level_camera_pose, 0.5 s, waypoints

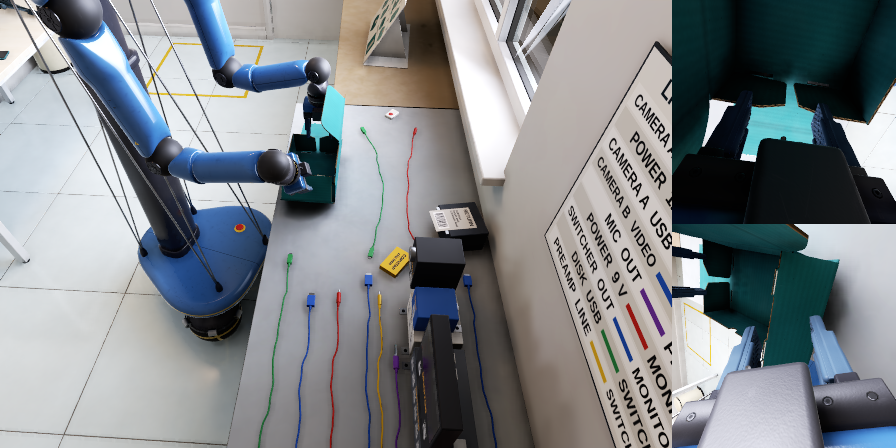R -83 827 883, 23 75 62, 30 55 -78, 52. L -46 892 1175, 1 100 0, -100 1 9, 63. Base. Camera 1720, 1 75 66, 100 -1 0
R479707471523575562530555422052 L489723544501600500400501509063 B500500500

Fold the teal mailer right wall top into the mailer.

R486721467512574566498567426064 L488726544500600500400500509064
